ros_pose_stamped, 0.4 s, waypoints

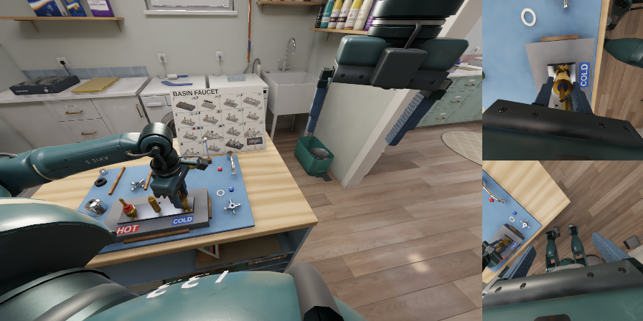R 388 -66 358, 0 0 -100, 0 -100 0, 110. L 324 294 89, 0 0 -100, -98 -21 0, 35. Base. Camera 109 28 492, 71 25 -66, 33 -94 0
right_pose: {position: {x: 0.3875, y: -0.0660, z: 0.3578}, orientation: {x: -1.000, y: 0.000, z: 0.000, w: 0.000}}
right_gripper: {position: 0.1100}
left_pose: {position: {x: 0.3238, y: 0.2943, z: 0.0889}, orientation: {x: 0.778, y: -0.628, z: 0.000, w: 0.002}}
left_gripper: {position: 0.0349}
base: {forward: 0.0000, left: 0.0000, turn_left: 0.000}

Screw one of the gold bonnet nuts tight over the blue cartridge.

right_pose: {position: {x: 0.3875, y: -0.0659, z: 0.3574}, orientation: {x: -1.000, y: 0.000, z: 0.000, w: 0.000}}
left_pose: {position: {x: 0.3239, y: 0.2946, z: 0.0864}, orientation: {x: 0.744, y: -0.668, z: -0.001, w: 0.001}}
left_gripper: {position: 0.0250}
base: {forward: -0.0003, left: 0.0000, turn_left: 0.000}
